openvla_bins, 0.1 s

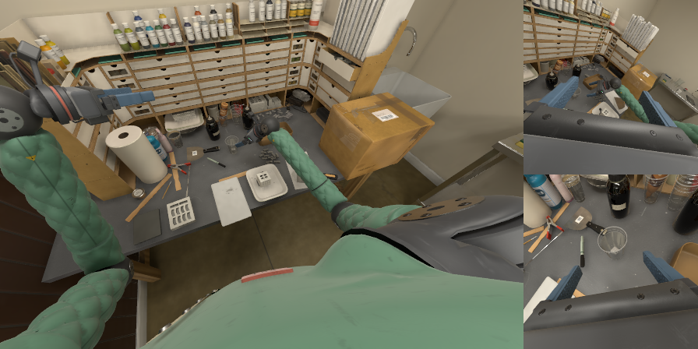R -97 -195 945, -65 11 75, 48 -70 52, 110. L -304 -195 423, 60 -45 66, 80 32 -51, 110. Camera 799, 0 -60 -80

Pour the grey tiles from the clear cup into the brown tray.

122 130 135 128 128 127 255 128 128 128 128 128 128 255
